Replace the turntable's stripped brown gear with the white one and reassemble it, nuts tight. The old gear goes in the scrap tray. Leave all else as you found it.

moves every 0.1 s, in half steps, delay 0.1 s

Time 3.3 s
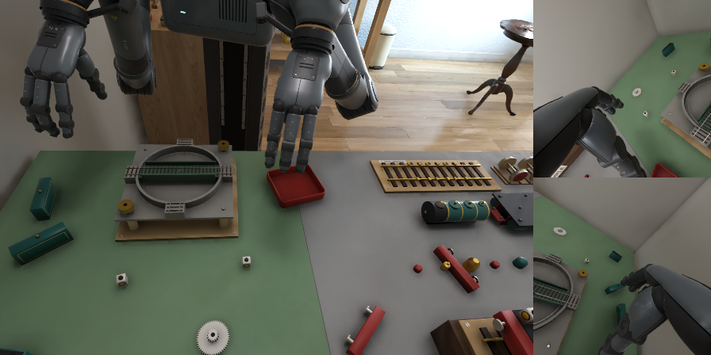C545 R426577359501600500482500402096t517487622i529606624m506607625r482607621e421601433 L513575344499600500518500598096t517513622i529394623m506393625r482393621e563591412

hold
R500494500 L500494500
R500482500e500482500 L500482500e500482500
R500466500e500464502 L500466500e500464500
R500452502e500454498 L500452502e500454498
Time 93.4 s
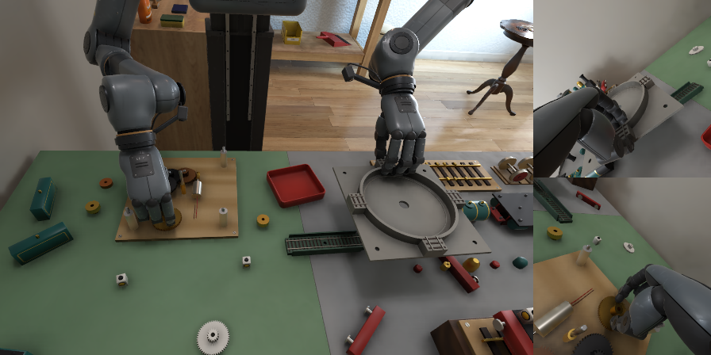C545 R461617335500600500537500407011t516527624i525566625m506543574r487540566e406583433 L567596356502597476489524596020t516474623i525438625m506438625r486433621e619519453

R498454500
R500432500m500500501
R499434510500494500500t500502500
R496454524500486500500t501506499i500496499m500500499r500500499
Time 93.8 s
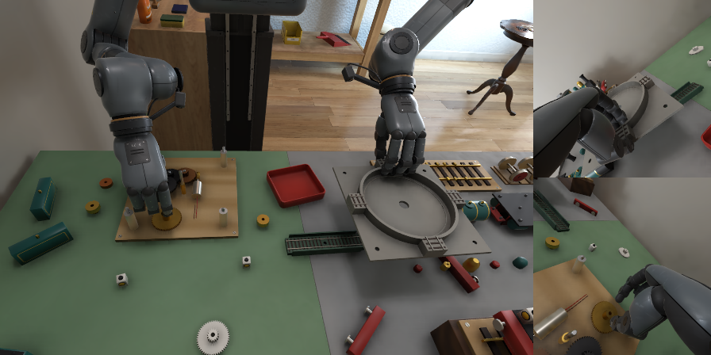C545 R461607335500600500537500407011t516527624i525566624m506543574r487540567e406583431 L567596356503597476489524596020t516474623i525438625m506438625r486433621e619519453

R489478545500474500500t500501500i500501500m500501500r500501500
R483492565500460500500t501504499i500497499m500500499r500500499
R481502570502460500500t500497501i500501501m500500501r500500501 Lt504461484m500513494
R486512555502468498500
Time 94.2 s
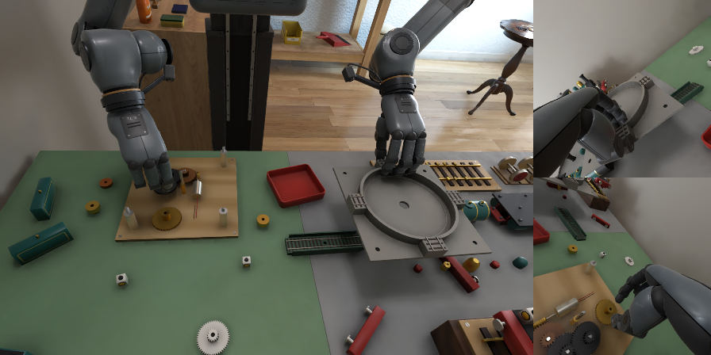C545 R459601344499600499554500416008t517530623i525565624m506544574r487541566e398579436 L567596356502597476489524596020t516474623i525438625m506438625r486433621e619519453

R492520535500480498500
R497520514500492500500
R498514502t500499500
hold
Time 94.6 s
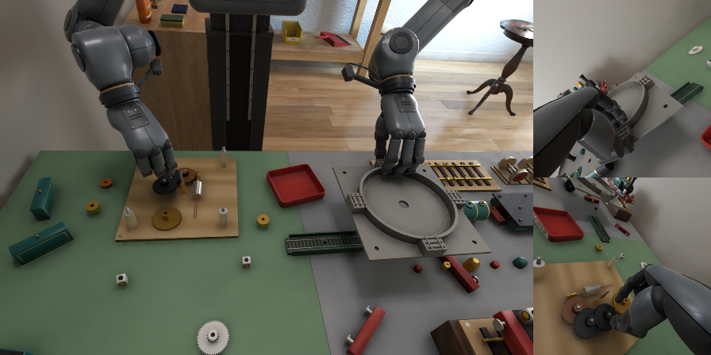C545 R457605352500600499567500425010t517528624i525565625m506544575r487540567e393577443 L567596356502597476489524596020t516474623i525438625m506438625r486433621e619519453

R500502500
R500500502
hold
hold
hold
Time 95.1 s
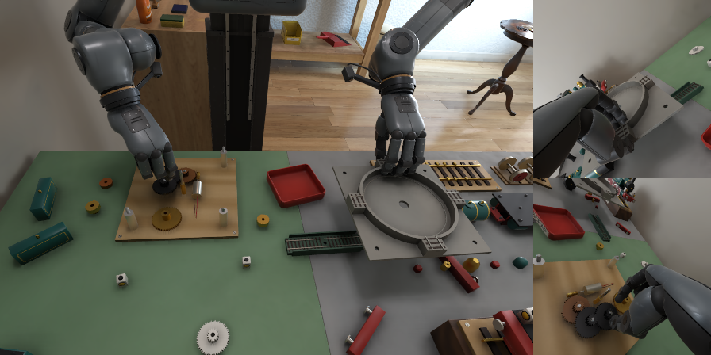C545 R457605352500600500566500425011t517527624i525565625m506544575r487540567e393577443 L567596356503597476489524596020t516474623i525438625m506438625r486433621e619519453

R498516502
R498532502t500504500i500497500
R498532502t500507500i500495500
R500524502i500495500
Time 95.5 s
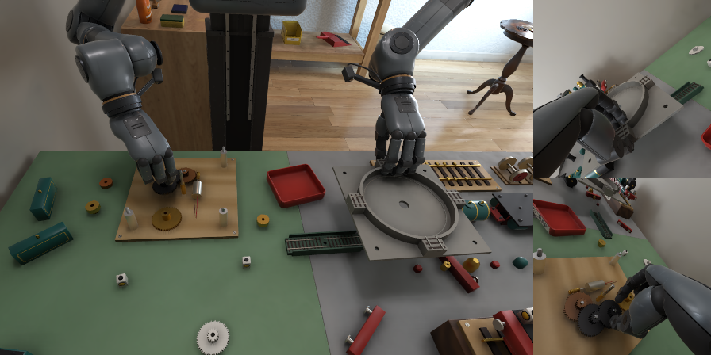C545 R457610352500600500566500425008t517529624i525564625m506544575r487540567e394577444 L567596356503597476489524596020t516474623i525438625m506438625r486433621e619519453

Rt500506500i500494500
Rt500501500i500496500
Rt501505498i500496498m500500499r500500499
R498502500t501509497i499493497m500500497r500500497
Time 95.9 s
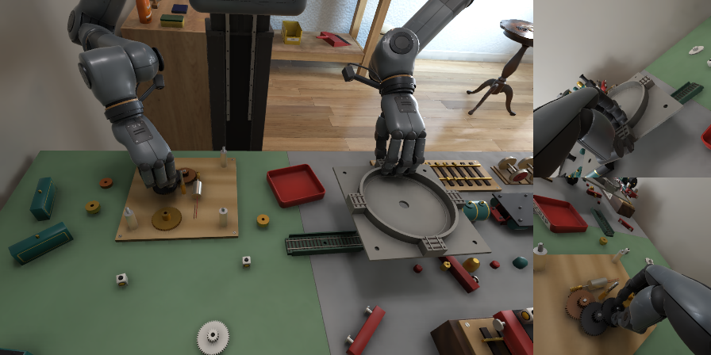C545 R457612352500600500566500425003t516533624i525560626m506544575r487540567e394577445 L567596356502597476489524596020t516474623i525438625m506438625r486433621e619519453

Rt501512496i499490496
Rm500500497r500500497
Rt502510497m500500497r500500497
R500498500m500500497r500500497
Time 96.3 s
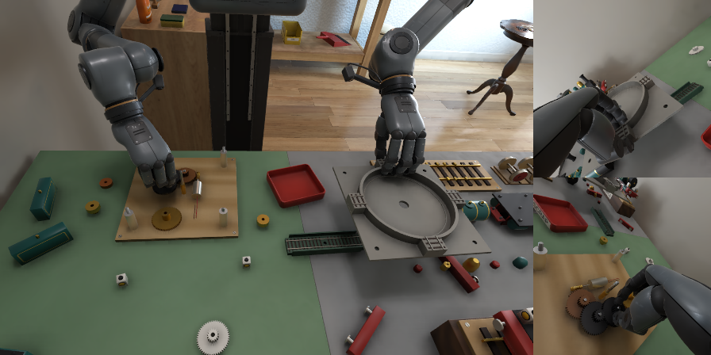C545 R457612352500600500566500425000t515535623i525560625m506544572r487540564e394577445 L567596356502597476489524596020t516474623i525438625m506438625r486433621e619519453

R500490500t503510497m500500497r500500497
R500480500
R500466500m500500497r500500497
R498458498
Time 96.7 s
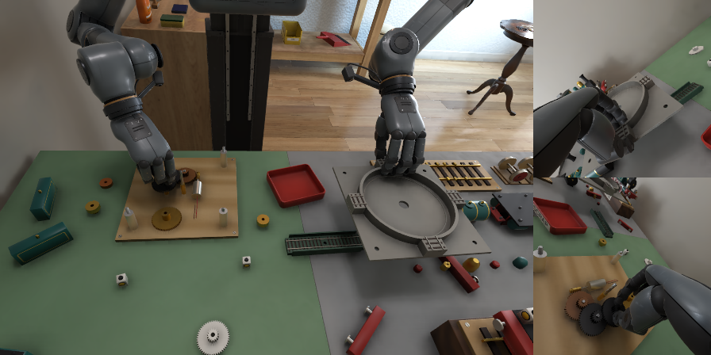C545 R457609352500600500566500425000t516535623i525560625m506544568r487540560e394577444 L567596356503597476489524596020t516474623i525438625m506438625r486433621e619519453

R488464495500506500500
R477476488502512500500m500500497r500501498
R460488479500516500500
R448498472500516500500
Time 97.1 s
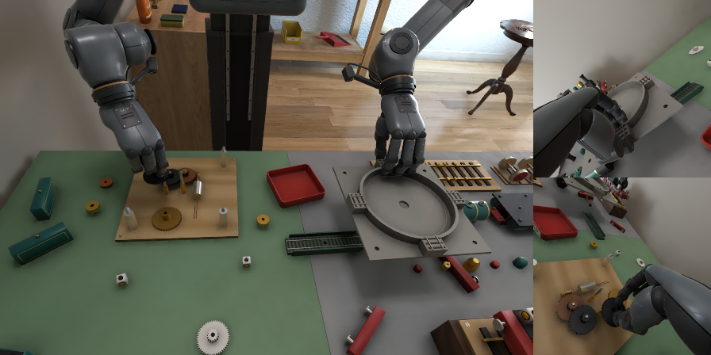C545 R453603350500600500562500421000t516535623i525560625m506544565r487541558e393576443 L567596356502597476489524596020t516474623i525438625m506438625r486433621e619519453

R452508477500516500500t504510497m500501499r500502499
R467518482500514500500
R483540491
R494558498
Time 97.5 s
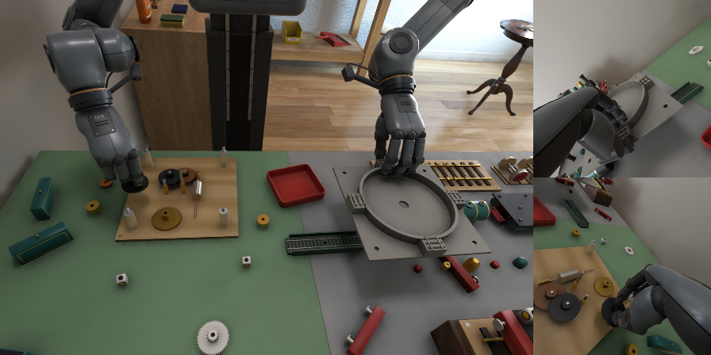C545 R444605345500600500553500415001t516535623i525560625m506545563r486543556e392576443 L567596356503597476489524596020t516474623i525438625m506438625r486433621e619519453

R498552502498502500500
R500536502
R500522502
R500516502
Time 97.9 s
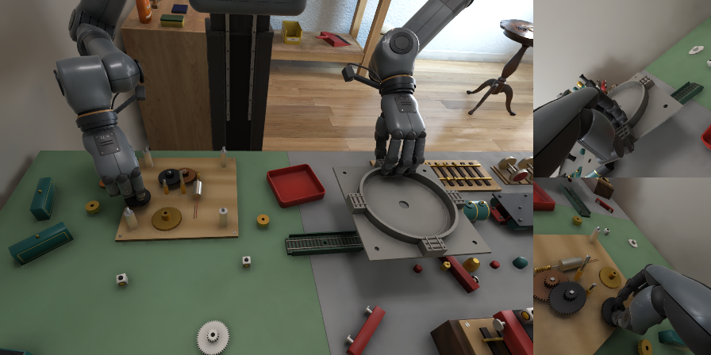C545 R444615345500600500552500415001t517535623i525560625m506545563r486543556e394577446 L567596356503597476489524596020t516474623i525438625m506438625r486433621e619519453

hold
R500502502
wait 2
R500500500t502507498i499492497
Rt501502499i500497499
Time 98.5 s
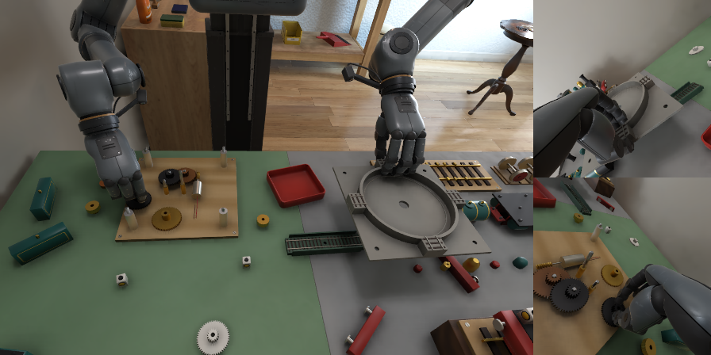C545 R444617345500600500552500415001t517535623i525560625m506545563r486543556e394578447 L567596356503597476489524596020t516474623i525438625m506438625r486433621e619519453

Rt500499500i500501500
Rt500499500i500502500
Rt500499500i500502500
Rt500498500i500502500
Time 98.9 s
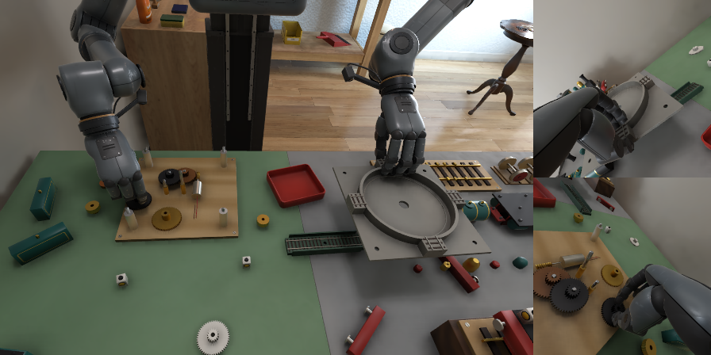C545 R444617345500600500552500415004t516533623i525562625m506545563r486543556e394578447 L567596356502597476489524596020t516474623i525438625m506438625r486433621e619519453

Rt500496500i500504500
Rt500496500i500503500m500500502r500499502
Rm500499506r500499505
Rt501498500m500498507r500499505
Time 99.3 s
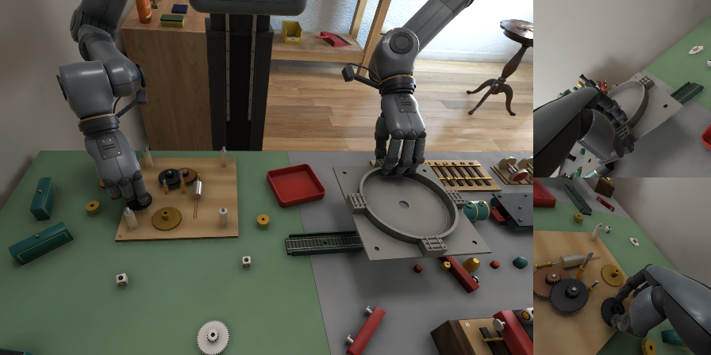C545 R444617345500600500552500415009t516529623i525565625m506545564r486543557e394578447 L567596356502597476489524596020t516474623i525438625m506438625r486433621e619519453

Rm500499507r500499505
R498496500m500500505r500499505
R498492500m500501504r500499504
R500480500r500499503
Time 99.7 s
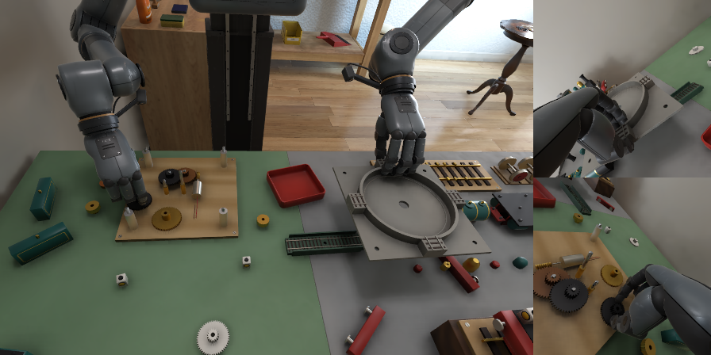C545 R444617345500600500552500415010t517528623i525565625m506543573r487541564e394578447 L567596356502597476489524596020t516474623i525438625m506438625r486433621e619519453

R500466502r500499502
R500444500
R502430502
R509444509502504500500
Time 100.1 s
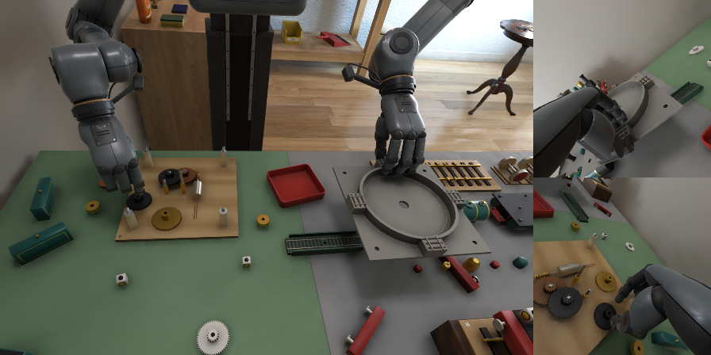C545 R444608345500600500552500415010t517528623i525565625m506544574r487540566e393577445 L567596356503597476489524596020t516474623i525438625m506438625r486433621e619519453

R515466519502510500500
R528484532500518500500
R537494544500522500500
R541500547500524500500
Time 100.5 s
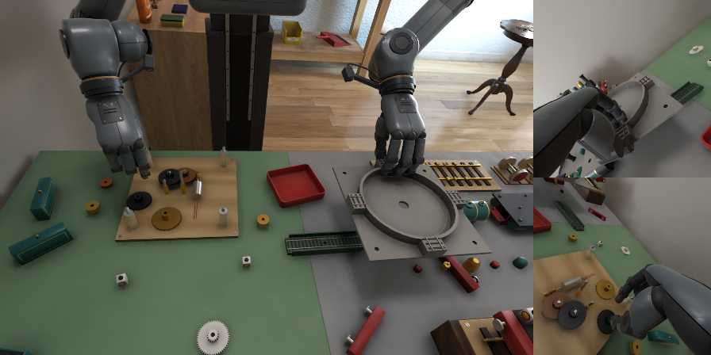C545 R449601350500600500544500410010t517528623i525565625m506544574r487540567e394577446 L567596356503597476489524596020t516474623i525438625m506438625r486433621e619519453

R539504547500522500500
R531512538500518500500 Lt505462484i498524489
R522520525500514500500
R511524513
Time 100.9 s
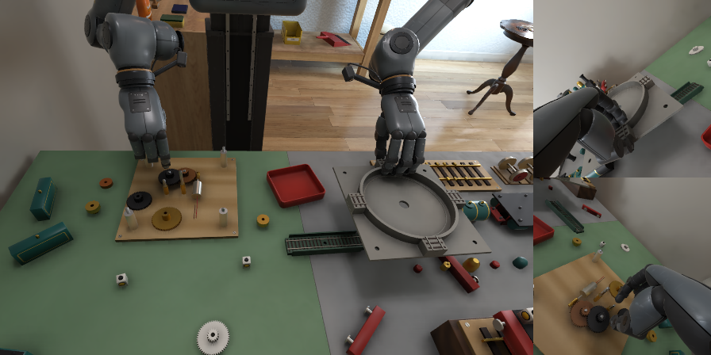C545 R456602359500600500529500404010t517528623i525565625m506544574r487540567e399581453 L567596356502597476489524596020t516474623i525438625m506438625r486433621e619519453

R502524506
R500518502
R500512500500500500500
hold
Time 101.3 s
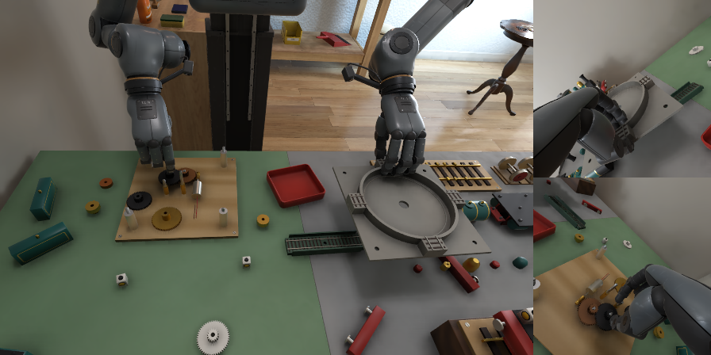C545 R457607360500600500527500404010t517528623i525565625m506544574r487540567e401581456 L567596356503597476489524596020t516474623i525438625m506438625r486433621e619519453

hold
hold
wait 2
R498518500
R496532500t500502500i500497500
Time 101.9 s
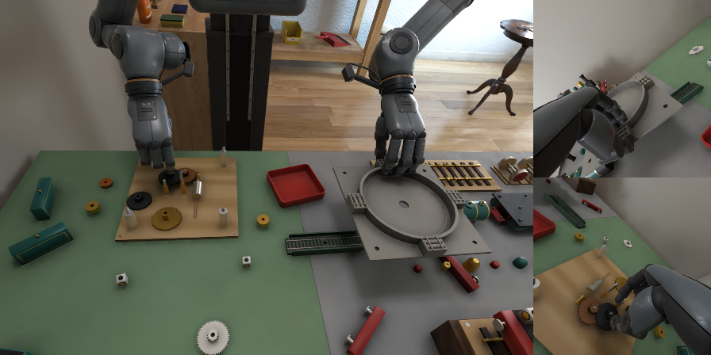C545 R457607360500600500527500404010t517528623i525565625m506544574r487540567e401581456 L567596356503597476489524596020t516474623i525438625m506438625r486433621e619519453

R498532502t500504500i500495500
R498522502
R500512502t500504500i500495500
Rt500504500i500495500
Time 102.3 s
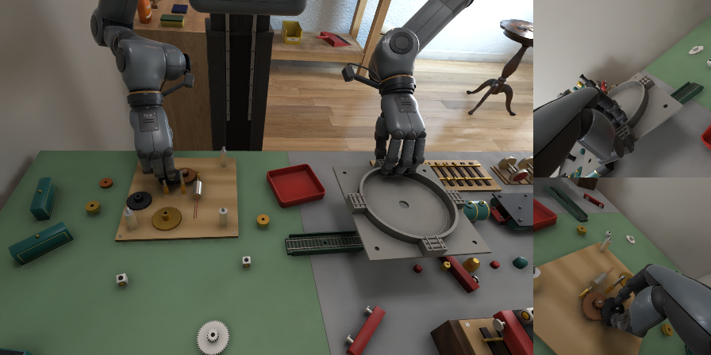C545 R457614360500600500527500404005t517531623i525561625m506544574r487540567e401581458 L567596356503597476489524596020t516474623i525438625m506438625r486433621e619519453

Rt500501500i500499500
Rt500503499i500496498
R498502500t500506498i499492497m500500498r500500498
Rt501509497i499489496m500500497r500500497
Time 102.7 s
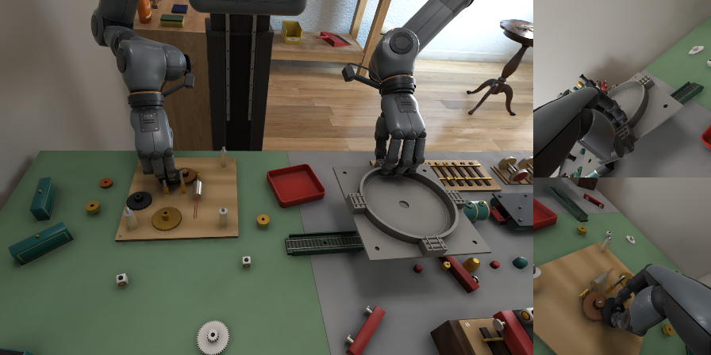C545 R457614360500600500527500404003t517532623i525560625m506544574r487540567e401581458 L567596356503597476489524596020t516474623i525438625m506438625r486433621e619519453

hold
R498498502t502509498m500500497r500500497
R498488502m500500497r500500497
R500476500m500500497
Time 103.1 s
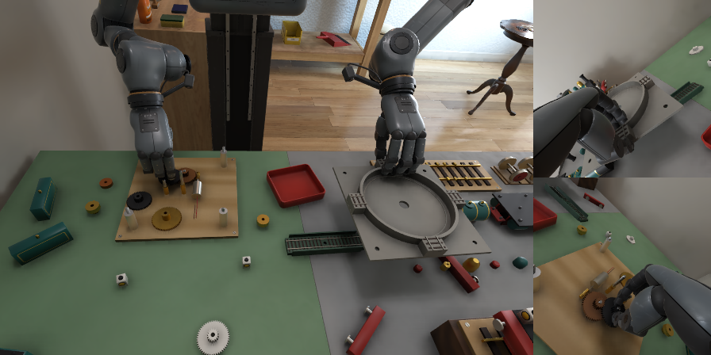C545 R457613360500600500527500404001t516534623i525559625m506544571r487540563e401581458 L567596356502597476489524596020t516474623i525438625m506438625r486433621e619519453

R500458500m500500497r500500497
R498448500
R488458499500494500500m500500497r500501497
R474474498502484500500
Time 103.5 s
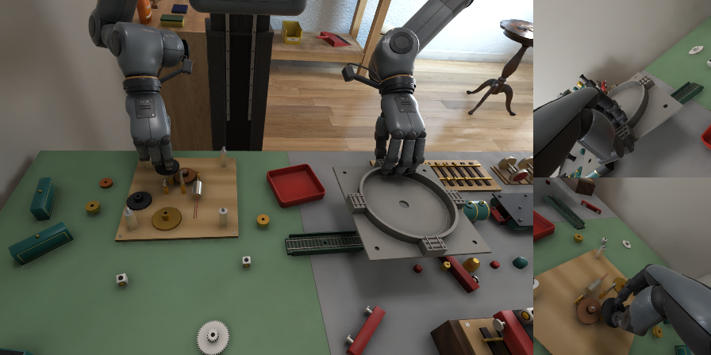C545 R456605360500600500528500404001t516534623i525559625m506544567r487540559e401581456 L567596356502597476489524596020t516474623i525438625m506438625r486433621e619519453

R452488495502474500500t503509497m500500497r500501498
R439496494500468500500
R448504496500470500500
R464516499500480500500m500501499r500501499
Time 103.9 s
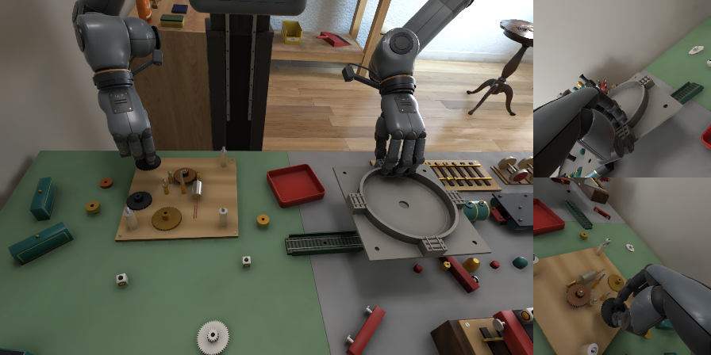C545 R446603359500600500546500411001t516534623i525559625m506544564r487541557e392576456 L567596356502597476489524596020t516474623i525438625m506438625r486433621e619519453

R480540499500490500500
R492560501
R500554502
R500536502
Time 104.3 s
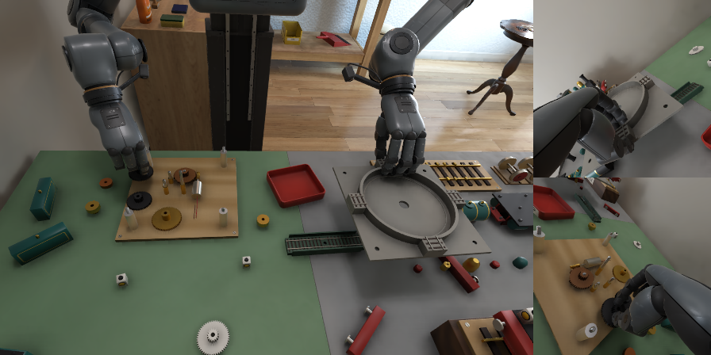C545 R443612359500600501553501415002t516534623i525559625m506545563r487542556e389573458 L567596356502597476489524596020t516474623i525438625m506438625r486433621e619519453

R500522502
R498516500
R500508500
hold
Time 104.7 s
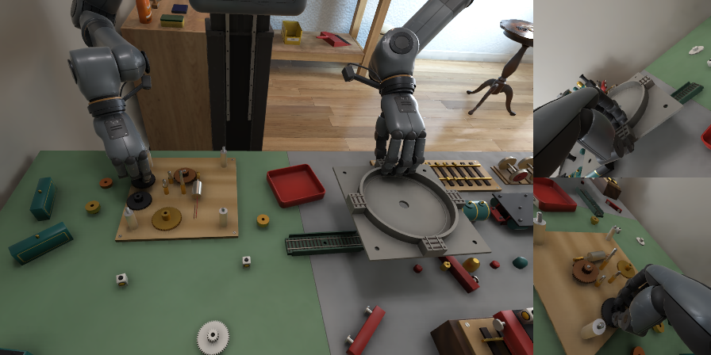C545 R443617359500600501552501415002t516534623i525559625m506545563r487542556e391574459 L567596356503597476489524596020t516474623i525438625m506438625r486433621e619519453

hold
hold
Rt502505499i500495499
Rt500501500i500499500
Rt500499500i500501500
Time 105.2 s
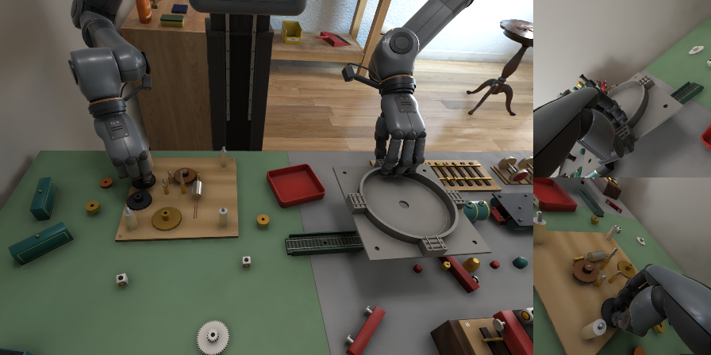C545 R443617359500600501552501415002t516533623i525559625m506545563r487542556e391574459 L567596356503597476489524596020t516474623i525438625m506438625r486433621e619519453

Rt500498500i500501500
Rt500498500i500502500
Rt500497500i500503500
Rt500497500 Lm500514493
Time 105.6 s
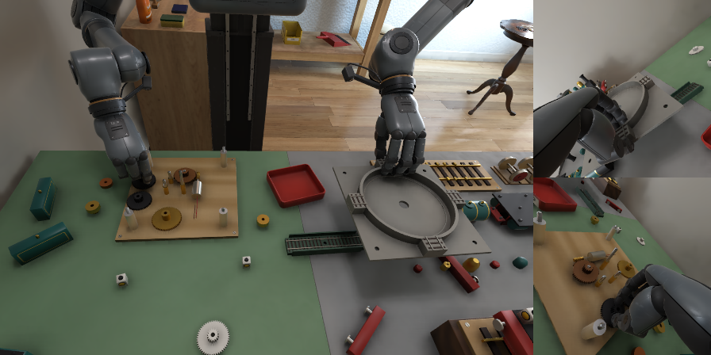C545 R443617359500600501552501415006t516531623i525561625m506545563r487542556e391574459 L567596356502597476489524596020t516474623i525438625m506438625r486433621e619519453

Ri500503500m500499504r500499504
Rm500500506r500499505
Rt501499500m500500506r500500506
Rm500500506r500499506
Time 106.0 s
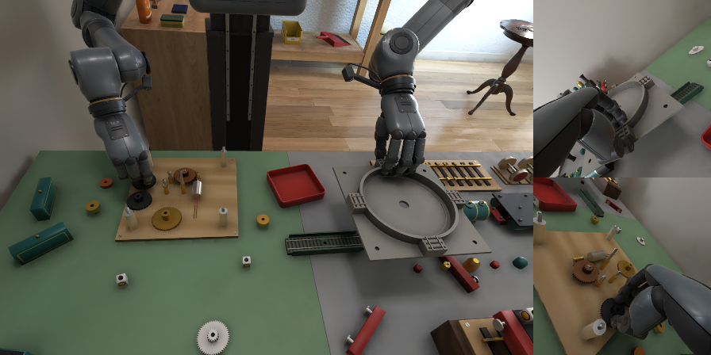C545 R443617359500600501552501415010t516528623i525564625m506544568r487541560e391574459 L567596356502597476489524596020t516474623i525438625m506438624r486433621e619519453

R498496500m500499505r500499505
R500488500m500499504
R500478502
R500462500r500500501
